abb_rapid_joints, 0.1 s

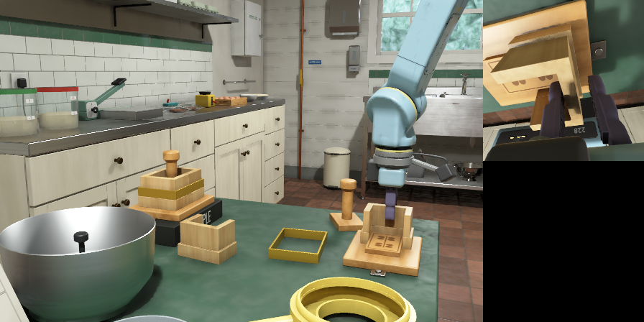R joints -3 25 -13 133 7 27 -29, 418 -53 68, 0 0 -100, 1 -100 0, 24. Torso joints 461. Camera 337 821 320, 39 -90 -18, -92 -40 0
MoveAbsJ [-2.9,25.1,-13.5,133.2,7.2,26.6,-29.4], vmax, fine, tool0;
g_MoveTo 24.0;
Set_torso [460.7];

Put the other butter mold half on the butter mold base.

MoveAbsJ [-4.1,23.5,-14.5,132.8,5.7,28.8,-28.8], vmax, fine, tool0;
